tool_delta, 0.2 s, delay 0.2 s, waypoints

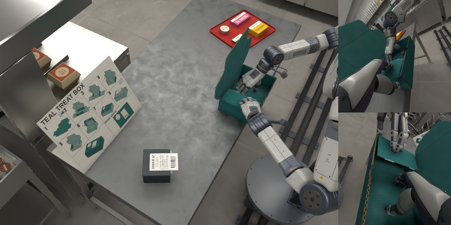R 395 1152 944, -1 100 0, -86 0 -51, 67, tips 15 6 125, 21 88 125, 4 89 125, -12 88 122, -27 91 109. L 364 1097 767, 3 96 27, -3 27 -96, 62, tips 19 -36 125, 18 -113 121, 6 -115 123, -14 -117 118, -28 -103 103. Base. Camera 2010, 0 81 58, 100 0 0

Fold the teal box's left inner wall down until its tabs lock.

R501497509500501499499t500500499i500500500m501498501r500499500l500499500 L478479511487504513502t500499499i500499499m493495501r500500499l500498500 B500501500
